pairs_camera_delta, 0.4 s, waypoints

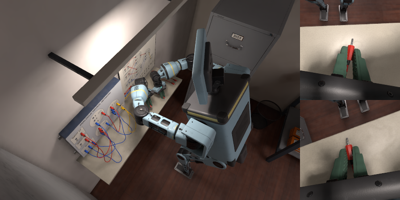R 108 -30 1597, 33 73 60, -64 64 -43, 11. L 0 40 1492, 33 80 51, -75 55 -37, 11. Base. Camera 1346, 1 -54 -84

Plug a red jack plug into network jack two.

R: position x=+20 y=-11 z=-50 rotation rx=+2.9 ry=-4.6 rz=-1.0 grip=-11 | L: position x=+10 y=-1 z=-27 rotation rx=+3.9 ry=+0.1 rz=+5.3 grip=-11 | base forward=+0 left=+0 turn_left=+0.0
